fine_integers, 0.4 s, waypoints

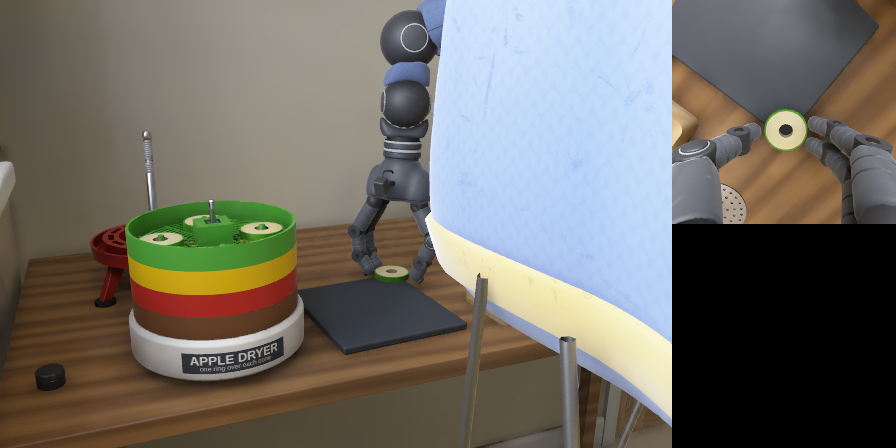R 703 -160 31, -4 8 -100, 86 51 1, 60, tips 0 -42 177, 15 40 178, -15 40 178. Base. Camera -141 389 400, 85 -44 -28, -46 -89 0
70317,-15964,3103,-15184,-26659,-748,5988,0,-4198,17659,1517,4044,17807,-1517,4035,17831,0,0,0

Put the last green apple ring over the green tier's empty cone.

70316,-16003,2858,-15025,-26466,-943,5972,0,-4222,17662,1517,4063,17811,-1517,4053,17854,3,-3,0
